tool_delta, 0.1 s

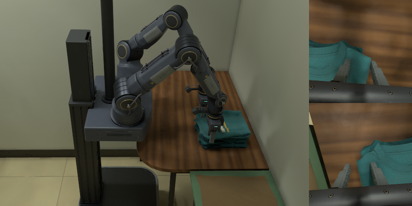R 301 1078 1294, 0 100 0, -3 0 100, 44. L 281 1080 1492, 0 100 0, -3 0 100, 44. Base. Camera 1163, 2 57 82, 100 -3 0

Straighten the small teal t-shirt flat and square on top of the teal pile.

R500501500500500500496 L500499500500500500496 B500500500
